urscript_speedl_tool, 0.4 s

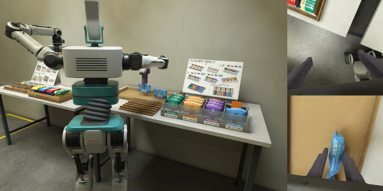R 17 437 1682, 0 100 0, 44 0 90, 40. L -648 240 1470, 0 100 0, 100 0 8, 128. Base. Camera 531, 0 30 95, 100 -2 0

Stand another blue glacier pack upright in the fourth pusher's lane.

speedl(in_tool([0.000, 0.000, -0.217, 0.00, 0.00, 0.00]), a=5) # right
rq_move(179) # right
speedl(in_tool([0.000, 0.000, 0.000, 0.00, 0.00, 0.00]), a=5) # left
rq_move(0) # left
set_base([0.000, 0.000, 0.000])
